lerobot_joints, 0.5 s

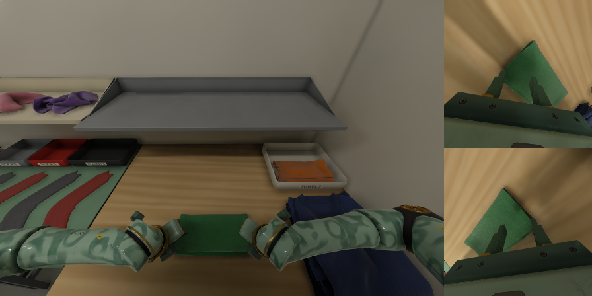R joints 59 37 -96 134 60 -105 -15, 326 -92 75, 36 12 -92, -49 -82 -30, 50. L joints 51 49 -88 139 57 -101 -23, 322 148 78, 37 -11 -92, 53 -79 31, 50. Torso joints 364. Base. Head 0 40. Camera 142 0 610, 76 0 -64, 0 -100 0
{"right_j1.pos": 58.9, "right_j2.pos": 36.9, "right_j3.pos": -95.6, "right_j4.pos": 133.9, "right_j5.pos": 60.4, "right_j6.pos": -105.1, "right_j7.pos": -15.1, "right_grip.pos": 46, "left_j1.pos": 51.2, "left_j2.pos": 49.2, "left_j3.pos": -87.9, "left_j4.pos": 138.9, "left_j5.pos": 56.6, "left_j6.pos": -101.0, "left_j7.pos": -23.0, "left_grip.pos": 46, "t1.pos": 363.8, "forward.pos": 0.0, "left.pos": 0.0, "turn_left.pos": 0.0, "pan.pos": 0.0, "tilt.pos": 40.1}

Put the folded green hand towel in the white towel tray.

{"right_j1.pos": 61.5, "right_j2.pos": 38.8, "right_j3.pos": -99.3, "right_j4.pos": 132.4, "right_j5.pos": 52.1, "right_j6.pos": -95.9, "right_j7.pos": -35.5, "right_grip.pos": 46, "left_j1.pos": 53.2, "left_j2.pos": 51.2, "left_j3.pos": -91.4, "left_j4.pos": 137.1, "left_j5.pos": 47.9, "left_j6.pos": -91.2, "left_j7.pos": -44.3, "left_grip.pos": 46, "t1.pos": 363.8, "forward.pos": -0.1, "left.pos": 0.0, "turn_left.pos": 0.0, "pan.pos": -0.1, "tilt.pos": 40.1}
